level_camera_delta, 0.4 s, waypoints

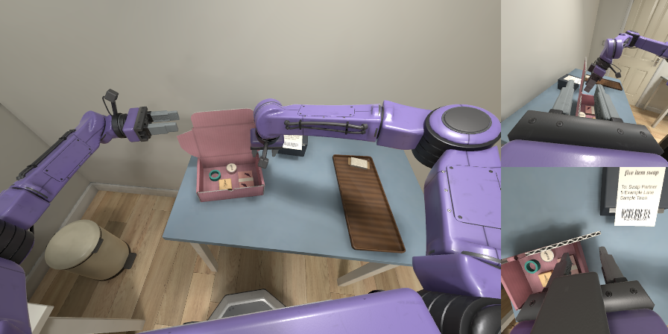R 46 526 459, -1 95 31, 100 1 3, 55. L -222 396 463, 99 1 14, 14 1 -99, 39. Base. Head -8 53. Camera 633, 0 80 60, 100 0 0

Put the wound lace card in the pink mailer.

R645501503499516500507 L500500500 B500500500
